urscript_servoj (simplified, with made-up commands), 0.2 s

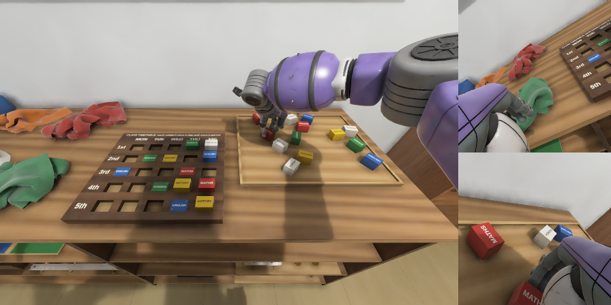R joints 132 29 -117 76 68 -83 114, 650 -245 837, 0 0 -100, 46 -89 0, 26, tips 15 24 124, 23 65 125, 7 64 125, -10 40 64. L joints 7 57 78 125 84 -107 2, 300 474 993, 0 0 -100, -100 0 0, 96, tips 15 12 123, 21 -106 124, 4 -106 125, -13 -107 122. Torso joints 325. Base. Head -10 44. Camera 194 -15 1209, 70 -13 -70, -18 -98 0
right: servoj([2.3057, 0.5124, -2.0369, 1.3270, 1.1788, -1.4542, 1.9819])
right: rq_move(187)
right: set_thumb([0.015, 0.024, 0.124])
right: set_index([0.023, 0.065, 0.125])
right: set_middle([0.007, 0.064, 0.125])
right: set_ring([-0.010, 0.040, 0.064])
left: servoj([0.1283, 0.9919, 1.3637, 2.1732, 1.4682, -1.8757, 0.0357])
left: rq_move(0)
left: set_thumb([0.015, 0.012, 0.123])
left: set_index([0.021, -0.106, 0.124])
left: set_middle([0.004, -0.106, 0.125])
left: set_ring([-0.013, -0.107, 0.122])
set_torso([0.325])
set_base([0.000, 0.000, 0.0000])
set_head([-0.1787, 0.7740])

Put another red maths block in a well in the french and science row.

right: servoj([2.3253, 0.5185, -2.0269, 1.3360, 1.1872, -1.4730, 1.9697])
right: rq_move(227)
right: set_thumb([0.017, 0.039, 0.121])
right: set_index([0.023, 0.058, 0.124])
right: set_middle([0.006, 0.056, 0.122])
right: set_ring([-0.010, 0.040, 0.061])
